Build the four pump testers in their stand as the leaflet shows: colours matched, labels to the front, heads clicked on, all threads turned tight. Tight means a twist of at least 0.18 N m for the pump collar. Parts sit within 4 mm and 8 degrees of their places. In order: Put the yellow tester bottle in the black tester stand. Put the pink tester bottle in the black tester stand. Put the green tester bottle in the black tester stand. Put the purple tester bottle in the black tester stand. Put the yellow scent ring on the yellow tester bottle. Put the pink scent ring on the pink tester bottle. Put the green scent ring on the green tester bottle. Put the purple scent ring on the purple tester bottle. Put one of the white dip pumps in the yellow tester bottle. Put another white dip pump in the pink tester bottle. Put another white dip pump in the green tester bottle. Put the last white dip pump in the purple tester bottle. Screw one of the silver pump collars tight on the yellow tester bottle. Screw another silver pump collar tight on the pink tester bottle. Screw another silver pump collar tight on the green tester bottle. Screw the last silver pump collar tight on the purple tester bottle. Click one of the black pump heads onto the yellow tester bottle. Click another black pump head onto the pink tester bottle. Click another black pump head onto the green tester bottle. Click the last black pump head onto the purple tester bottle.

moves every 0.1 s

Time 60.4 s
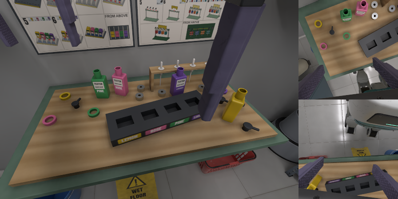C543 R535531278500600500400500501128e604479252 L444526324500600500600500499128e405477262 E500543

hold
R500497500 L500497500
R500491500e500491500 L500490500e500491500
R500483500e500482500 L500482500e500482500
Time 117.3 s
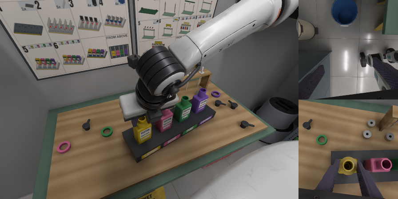C542 R494588322485591538593500537044e570500322 L400603218500600500585500553128e390545144 E468542

R500504500
R500503500
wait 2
R500502500500500500523
hold
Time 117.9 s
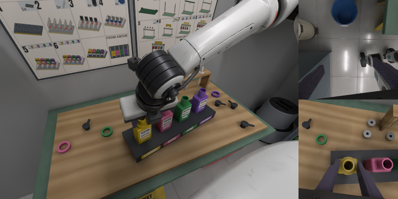C542 R494589322485591538593500537044e570501323 L400603218500600500585500553128e390545144 E468542

hold
hold
hold
hold
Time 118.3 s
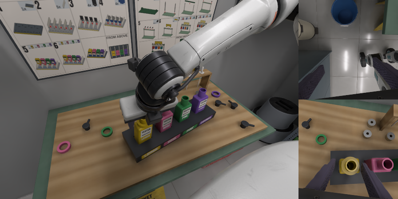C542 R494589322485591538593500537067e569501323 L400603218500600500585500553128e390545144 E468542

hold
hold
R500497500
R500494500
R500491500e503493496
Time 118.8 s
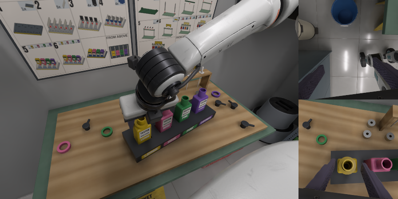C542 R494588322485591538593500537067e570500322 L400603218500600500585500553128e390545144 E468542

R500490500
R500493500
hold
hold
hold
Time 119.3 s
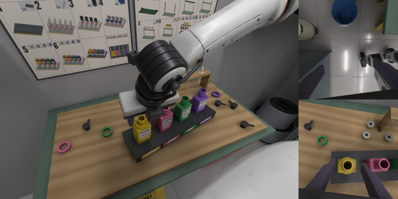C542 R494585322485591538593500537067e571498321 L400603218500600500585500553128e390545144 E468542

R500490500
R498480500499500500500
R490475499497500499500
R480476498495500498500
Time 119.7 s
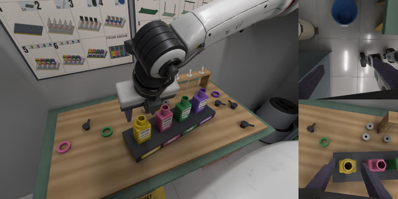C542 R492578322485592536593501537067e571496320 L400603218500600500585500553128e390545144 E468542

R466486497494500497500
R455500496494500498500e451493502
R451511497495500498500
R452516497495500498500
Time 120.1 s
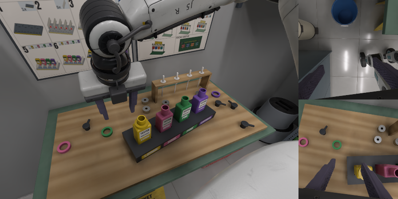C542 R475577321489596528593500536067e552494320 L400603218500600500585500553128e390545144 E468542

R453520496495500498500
R453522496495500499500
R453523497494500499500
R454524497494500499500
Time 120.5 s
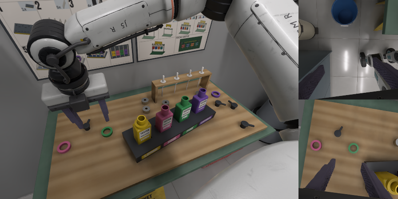C542 R454586319493598519593500536067e530501320 L400603218500600500585500553128e390545144 E468542

R455525497495500499500
R455525497495499499500
R455526497495499499500
R456527498495500499500
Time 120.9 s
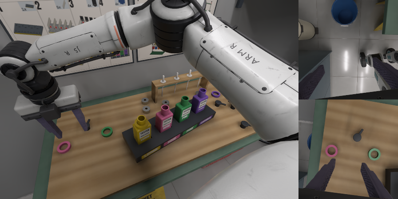C542 R434597317496599510593500537067e510514315 L400603218500600500585500553128e390545144 E468542

R462527498495500499500
R470526499496500499500
R482523499496500499500
R492519499497500499500
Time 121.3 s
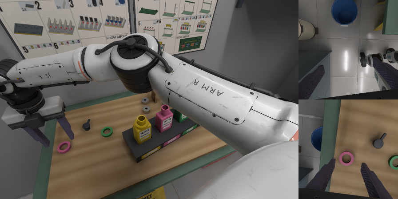C542 R421607316499600502593500537067e495529305 L400603218500600500585500553128e390545144 E468542

R497512501499500500500
hold
hold
hold
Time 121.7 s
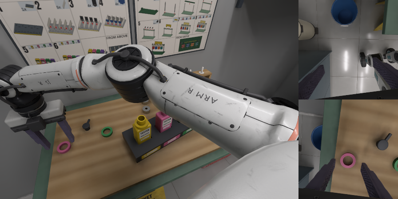C542 R420611316500600500593500537067e494532304 L400603218500600500585500553128e390545144 E468542

hold
hold
R500500501
hold
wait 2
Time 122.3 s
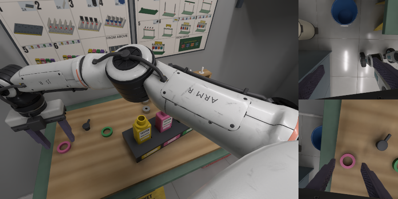C542 R420611316500600500593500537067e494531304 L400603218500600500585500553128e390545144 E468542

R499507500
R498514500
R498517500
R499515500
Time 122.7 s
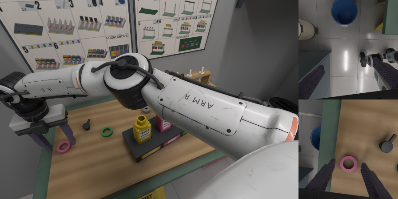C542 R420616316500600500593500537067e492535302 L400603218500600500585500553128e390545144 E468542

R500512501
R500508500
R500504500
hold
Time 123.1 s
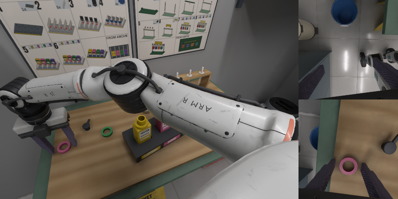C542 R420619316500600500593500537067e492537302 L400603218500600500585500553128e390545144 E468542

hold
R500500500500500500462
hold
hold
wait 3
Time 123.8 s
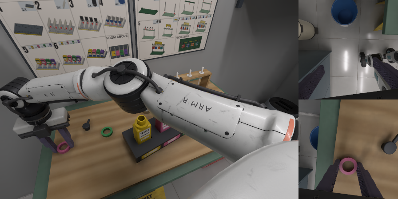C542 R420619316500600500593500537044e492537302 L400603218500600500585500553128e390545144 E468542

hold
hold
R501490501
R503479501
R512471503
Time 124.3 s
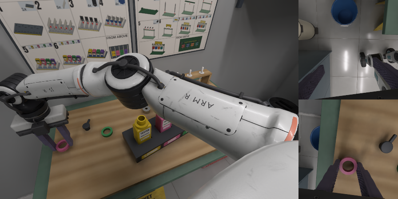C542 R420615316499600500593500537044e493534303 L400603218500600500585500553128e390545144 E468542

R522468504
R532467506
R539469507
R544472508e541470524
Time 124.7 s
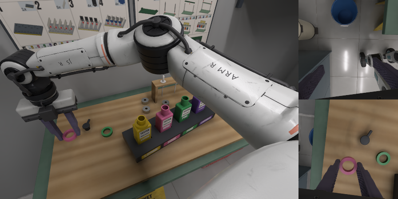C542 R433601319499600501593501537044e508521316 L400603218500600500585500553128e390545144 E468542

R545475508
R546477508
R547478508
R548478509
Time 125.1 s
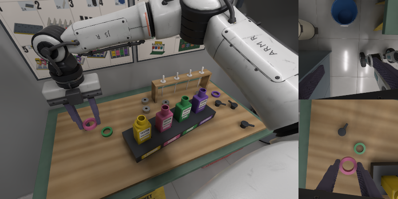C542 R453590322499600501593501537044e528510324 L400603218500600500585500553128e390545144 E468542

R547478509
R547479509
R547479509
R548480509
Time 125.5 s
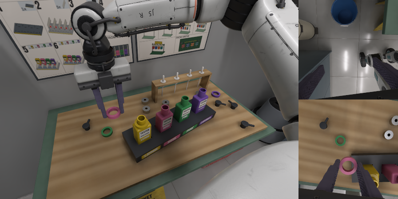C542 R474581326499600500593501537044e549505326 L400603218500600500585500553128e390545144 E468542

R548481509e546494497
R548483509e545496494
R549485509
R551489510
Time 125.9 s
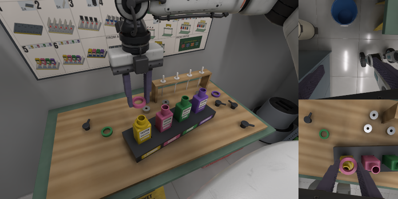C542 R495573330499600500593501537044e570504324 L400603218500600500585500553128e390545144 E468542

R550495510
R542508508
R531519506
R517522504
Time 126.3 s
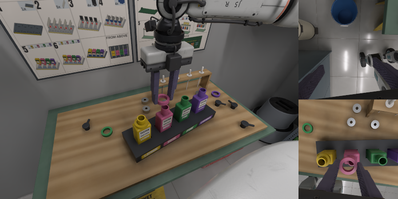C542 R513575333499600500593501537044e587511321 L400602218500600500585500553128e390545144 E468542

R506519502
R501511500
hold
R500500500
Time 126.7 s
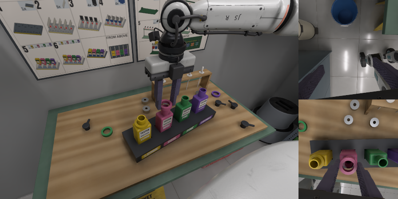C542 R514581334500600500593500537044e589513321 L400603218500600500585500553128e390545144 E468542

hold
hold
R500502501
R500504501
R501505500
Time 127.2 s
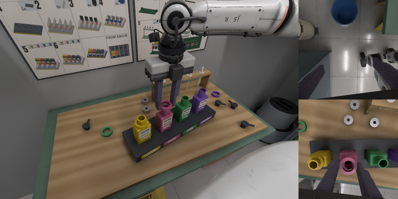C542 R514582334500600500593500537044e589513321 L400603218500600500585500553128e390545144 E468542

R501505500
R500505500e499498500
R500506500
R499506500
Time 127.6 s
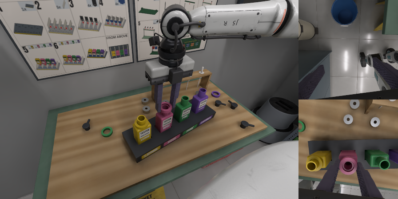C542 R514584334500600500593500537044e589514321 L400603218500600500585500553128e390545144 E468542

R500506499
R500505499
R500505500
R500506500
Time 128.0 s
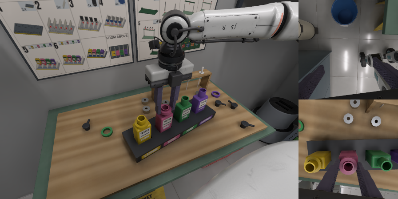C542 R514587334500600500593500537044e588514321 L400603218500600500585500553128e390545144 E468542

R500506500
R500505500
R500505500
R500504500
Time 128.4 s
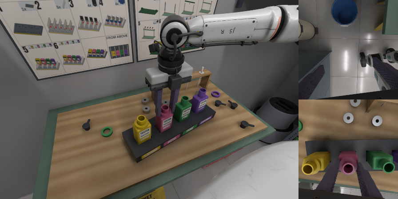C542 R514589334500600500593500537044e588515322 L400603218500600500585500553128e390545144 E468542

R500503500
hold
hold
R500500501500500500524
hold
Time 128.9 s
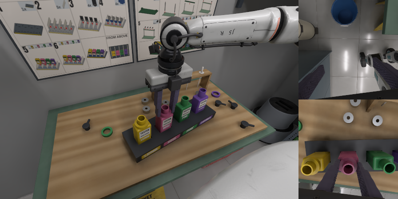C542 R514590334500600500593500537044e588516322 L400603218500600500585500553128e390545144 E468542

R500500500
hold
hold
hold
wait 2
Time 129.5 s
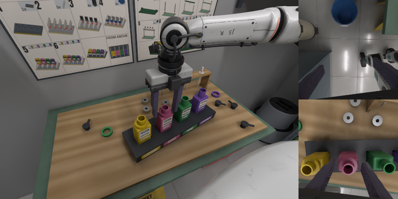C542 R514590334500600500593500537068e588516322 L400603218500600500585500553128e390545144 E468542

R500490500
R499478500
R496469500
R490466500
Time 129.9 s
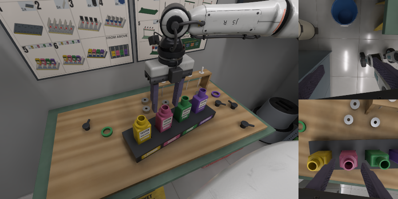C542 R514581334499600500593501537068e588513321 L400603218500600500585500553128e390545144 E468542

R475476500e475481504
R460491500
R453506500
R451516499
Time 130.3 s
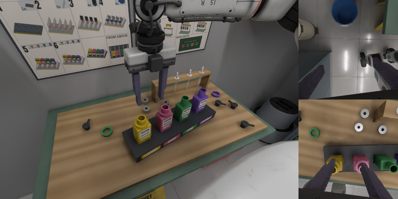C542 R501575334500600500593500537068e573506324 L400603218500600500585500553128e390545144 E468542

R452522499
R453525500
R454527500
R455529500
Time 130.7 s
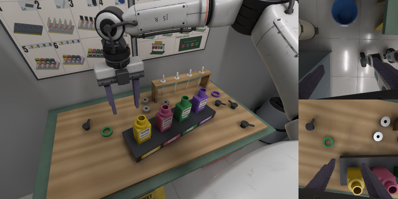C542 R480585334501600499593500537068e551509328 L400602218500600500585500553128e390545144 E468542

R457531500e455514500
R460534500e457514497
R467535500e465518497
R476534500
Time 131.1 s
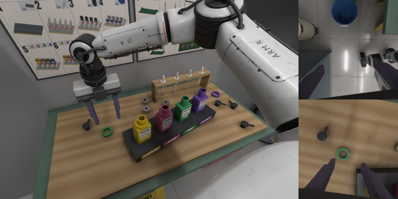C542 R460601333501600499593500537068e533516327 L400603218500600500585500553128e390545144 E468542

R487529501
R495522501
R498512501
R500504501500500500500
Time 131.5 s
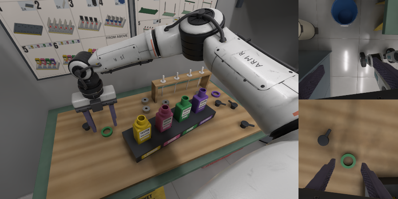C542 R456610333500600500593500537068e528522327 L400603218500600500585500553128e390545144 E468542

hold
hold
R500507500
R500514500
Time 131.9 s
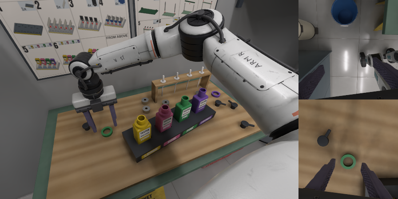C542 R456611334500600500593500537068e528522327 L400603218500600500585500553128e390545144 E468542

R500517500
R500515500
R500512500
R500508499
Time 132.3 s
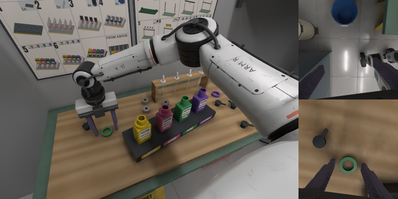C542 R456618334500600500593500537068e527526327 L400603218500600500585500553128e390545144 E468542

R500504499
R500501500
hold
R500500500500500500462
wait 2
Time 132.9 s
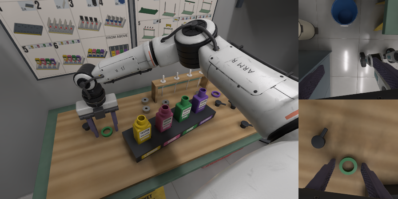C542 R456619333500600500593500537068e527527327 L400603218500600500585500553128e390545144 E468542

hold
hold
hold
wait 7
R500500499
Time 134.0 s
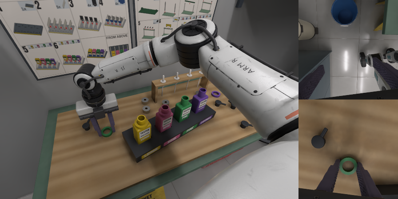C542 R456619333500600500593500537043e527527327 L400603218500600500585500553128e390545144 E468542

hold
hold
hold
R501490500
R502479500
